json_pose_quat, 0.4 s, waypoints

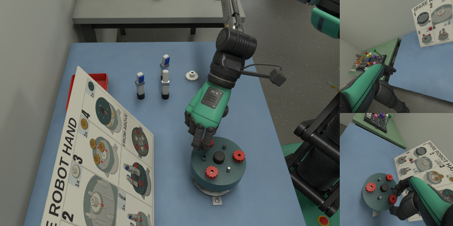R 521 -212 118, -1 1 -100, 96 29 0, 32, tips 15 23 124, 24 70 125, 6 70 125, -10 40 65, -21 39 59. L 542 178 242, 0 0 -100, -100 0 0, 96, tips 15 12 123, 21 -106 124, 4 -106 125, -12 -107 122, -28 -104 102. Base. Camera 849 8 686, -42 -46 -78, -75 66 2
{"right": {"position": [0.521, -0.212, 0.118], "rotation": [0.005, -0.596, -0.803, 0.000], "gripper": 0.032, "thumb": [0.015, 0.023, 0.124], "index": [0.024, 0.070, 0.125], "middle": [0.006, 0.070, 0.125], "ring": [-0.010, 0.040, 0.065], "little": [-0.021, 0.039, 0.059]}, "left": {"position": [0.542, 0.178, 0.242], "rotation": [0.000, 0.707, -0.707, 0.000], "gripper": 0.096, "thumb": [0.015, 0.012, 0.123], "index": [0.021, -0.106, 0.124], "middle": [0.004, -0.106, 0.125], "ring": [-0.012, -0.107, 0.122], "little": [-0.028, -0.104, 0.102]}, "base": [0.000, 0.000, 0.000]}

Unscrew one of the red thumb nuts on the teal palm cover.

{"right": {"position": [0.523, -0.211, 0.117], "rotation": [0.002, -0.879, -0.476, 0.002], "ring": [-0.010, 0.040, 0.066]}}
